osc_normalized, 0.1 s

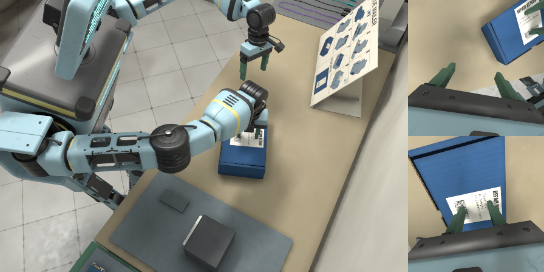R 564 59 87, 2 0 -100, 100 7 2, 50. L 551 279 164, 0 -20 -98, -67 -72 15, 90. Base. Camera 551 -598 1072, -11 53 -84, 98 18 -2

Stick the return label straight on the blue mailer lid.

[-0.002, -0.005, 0.038, 0.000, 0.000, 0.000, 0.09, 0.000, 0.000, 0.000, 0.000, 0.000, 0.000, -0.64, 0.000, 0.000, 0.000]
